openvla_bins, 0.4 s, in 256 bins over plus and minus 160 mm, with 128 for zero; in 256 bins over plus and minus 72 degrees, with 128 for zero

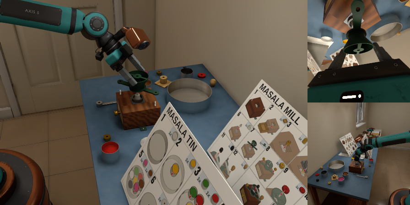R -60 -97 1099, 63 71 30, 26 -56 79, 83. Camera 747, 1 -81 -58

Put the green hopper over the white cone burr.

128 134 132 128 128 128 170
